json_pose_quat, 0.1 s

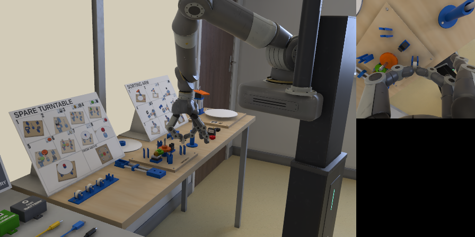R 436 95 885, 1 1 -100, -55 -84 -2, 3, tips 0 -16 158, 30 95 176, 0 10 160, -30 94 176. Base. Camera -430 1189 1356, 61 -75 -27, -77 -64 3
{"arm": {"position": [0.436, 0.095, 0.885], "rotation": [0.008, -0.958, 0.286, -0.001], "gripper": 0.003, "thumb": [0.000, -0.016, 0.158], "index": [0.030, 0.095, 0.176], "middle": [0.000, 0.010, 0.160], "ring": [-0.030, 0.094, 0.176]}, "base": [0.000, 0.000, 0.000]}

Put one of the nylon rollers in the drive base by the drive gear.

{"arm": {"position": [0.436, 0.095, 0.883], "rotation": [0.008, -0.959, 0.282, -0.001], "gripper": 0.000, "thumb": [0.000, -0.011, 0.156], "index": [0.030, 0.096, 0.176], "middle": [0.000, 0.003, 0.156]}}
